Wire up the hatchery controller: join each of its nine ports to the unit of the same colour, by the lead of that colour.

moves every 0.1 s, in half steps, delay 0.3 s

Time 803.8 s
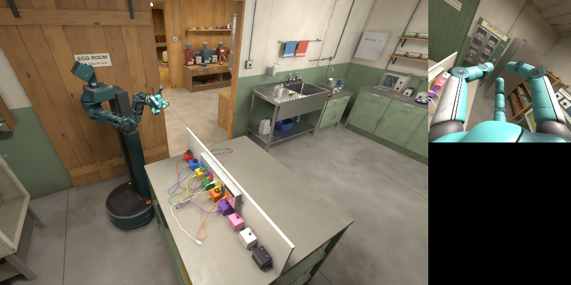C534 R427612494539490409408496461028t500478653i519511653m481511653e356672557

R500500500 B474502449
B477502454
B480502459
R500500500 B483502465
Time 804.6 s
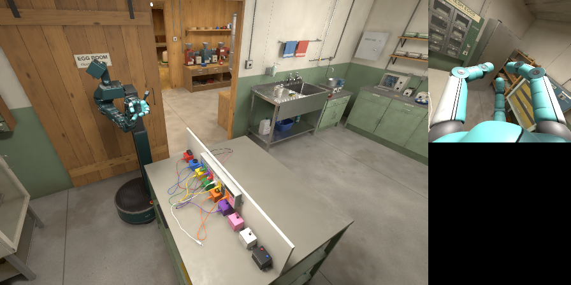C534 R404612474512490401401495489028t500478653i519511653m481511653e354672554

hold
hold
hold
hold
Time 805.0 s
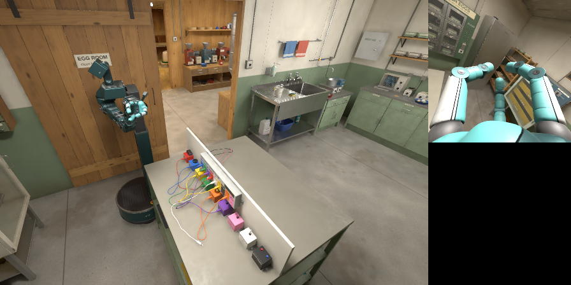C534 R402612473509490401400495492028t500478653i519511653m481511653e354672554

hold
hold
hold
hold
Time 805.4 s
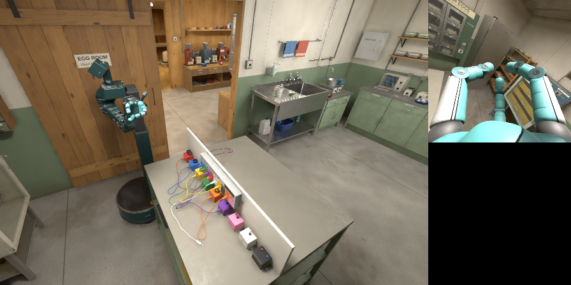C534 R402612472509490401400496492028t500478653i519511653m481511653e354672554

B499500500
B496500501
B490500501
B483500503
